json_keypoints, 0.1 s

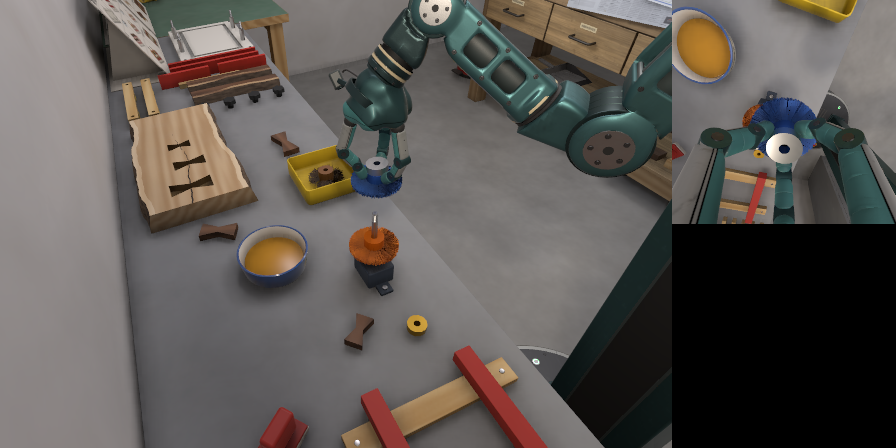R 419 -245 1028, 0 0 -100, -100 9 0, 26, tips 0 -21 152, 19 11 152, -19 11 152. Base. Camera 609 277 1430, -16 -71 -68, -96 26 -4
{"arm": {"points": [418.8, -245.0, 1147.8, 441.9, -247.3, 1027.8, 395.8, -243.4, 1027.8], "thumb": [0.0, -20.8, 152.1], "index": [18.6, 10.7, 152.0], "middle": [-19.1, 11.1, 152.0]}, "base": [0.0, 0.0, 0.000]}

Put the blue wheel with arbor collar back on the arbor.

{"arm": {"points": [432.3, -211.2, 1158.7, 447.7, -212.4, 1038.7, 416.4, -209.8, 1038.8], "thumb": [0.0, -5.2, 145.2], "index": [-1.1, -1.1, 141.1], "middle": [0.8, 0.1, 141.1]}}
